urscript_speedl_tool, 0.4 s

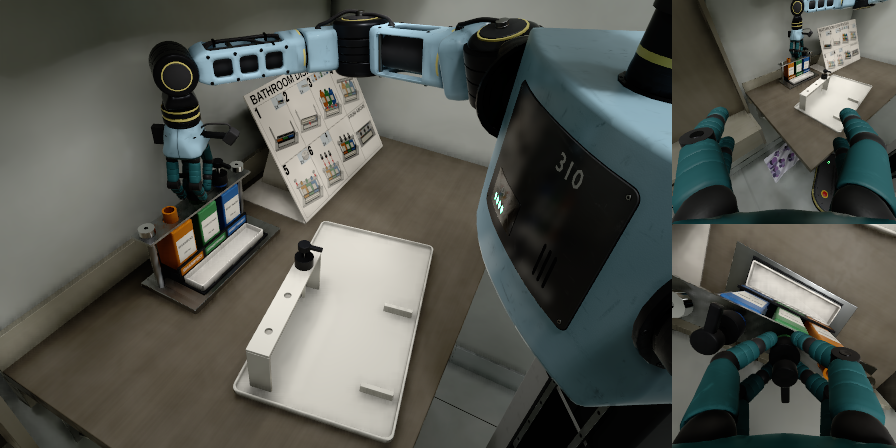R -233 485 689, 0 100 0, -4 0 -100, 13, tips 18 -14 132, 19 15 132, -19 14 131, -19 -13 131. L 9 329 38, -43 37 82, 90 8 44, 112, tips 19 66 131, 19 -66 131, -19 -66 131, -19 66 131. Base. Camera 1506, 3 63 78, 100 -5 0

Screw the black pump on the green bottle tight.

speedl(in_tool([0.000, 0.000, 0.002, 0.00, 0.00, 0.50]), a=5) # right
rq_move(255) # right
set_thumb([0.000, 0.017, -0.010]) # right
set_index([0.000, -0.028, -0.015]) # right
set_middle([0.000, -0.028, -0.015]) # right
set_ring([0.000, 0.025, -0.012]) # right
speedl(in_tool([0.000, 0.000, 0.000, 0.00, 0.00, 0.00]), a=5) # left
rq_move(0) # left
set_thumb([0.000, 0.000, 0.000]) # left
set_index([0.000, 0.000, 0.000]) # left
set_middle([0.000, 0.000, 0.000]) # left
set_ring([0.000, 0.000, 0.000]) # left
set_base([0.000, 0.000, 0.000])
